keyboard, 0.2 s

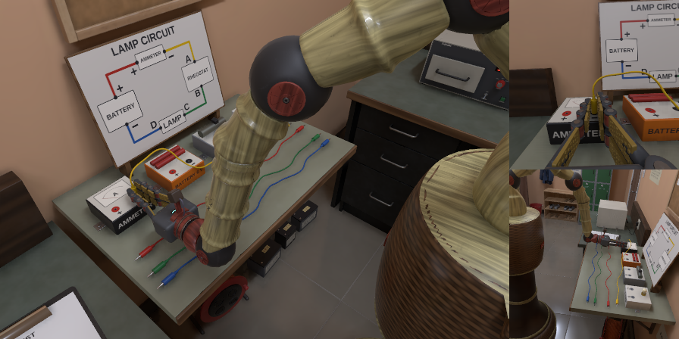R -293 637 639, -76 6 65, 65 0 76, 12. Base. Camera 710, 0 66 75, 100 0 0

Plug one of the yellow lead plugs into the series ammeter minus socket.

> z16
